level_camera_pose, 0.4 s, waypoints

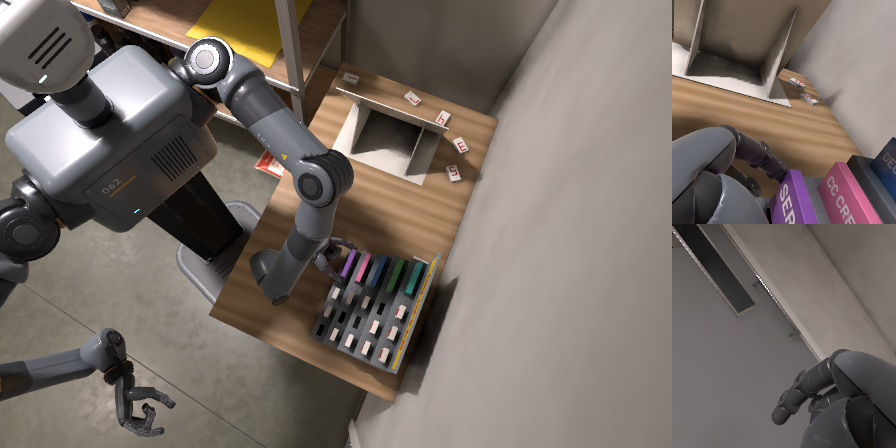R -395 1030 -130, 93 21 -29, -26 -14 -95, 23, tips 16 19 123, 26 74 125, 6 44 75, -13 40 67. L 25 1084 244, 79 52 -33, -33 -9 -94, 50, tips 15 -1 124, 28 -91 126, 6 -45 63, -13 -42 57. Base. Camera 1145, 0 95 31, 100 0 0
R401757217593521471474486405023t500500500i500500500m500500500r500500500 L506771311579552467467491406050t500500500i500500500m500500500r500500500 B500500500

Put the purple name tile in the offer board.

R401758217593522470473486405023r500500499 L506774311579550466466490407035t503483501i499517500m500501501r500501501
